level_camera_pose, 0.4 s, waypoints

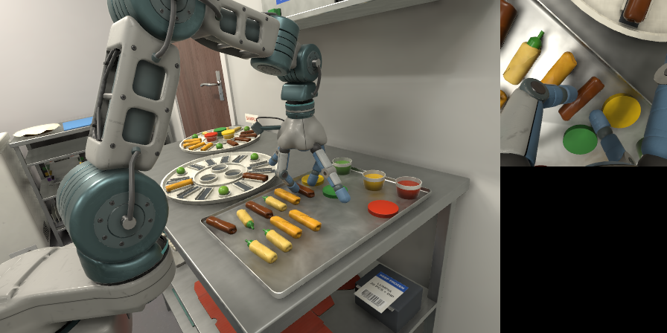R 84 292 596, -2 100 3, 87 0 50, 28, tips 0 -24 157, 124 0 138, 0 24 158, -124 0 138. Base. Camera 320, -5 37 93, 99 14 0
R521573399498600503587500550028t500500500i500500500m500500500r500500500 B500500500

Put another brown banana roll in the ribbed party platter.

R520574399498600503587500550028t500501500m500499500
